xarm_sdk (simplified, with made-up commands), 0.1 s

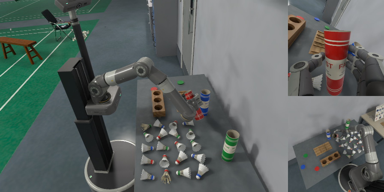R 706 100 207, 16 91 -38, 89 3 45, 64, tips 0 -44 176, 30 43 178, 0 43 178, -30 43 178. Base. Camera 580 -1069 1133, -16 79 -59, 99 12 -9
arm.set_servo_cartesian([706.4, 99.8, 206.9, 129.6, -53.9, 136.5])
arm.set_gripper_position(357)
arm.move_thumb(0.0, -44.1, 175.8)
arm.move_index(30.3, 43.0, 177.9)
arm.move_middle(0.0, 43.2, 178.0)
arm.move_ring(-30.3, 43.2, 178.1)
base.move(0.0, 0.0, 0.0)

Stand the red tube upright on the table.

arm.set_servo_cartesian([728.1, 67.0, 210.7, 125.7, -60.7, 133.3])
arm.set_gripper_position(276)
arm.move_thumb(0.0, -31.2, 173.7)
arm.move_index(30.3, 36.0, 177.1)
arm.move_middle(0.0, 36.2, 177.2)
arm.move_ring(-30.3, 35.3, 177.2)
base.move(0.2, 0.0, 0.0)
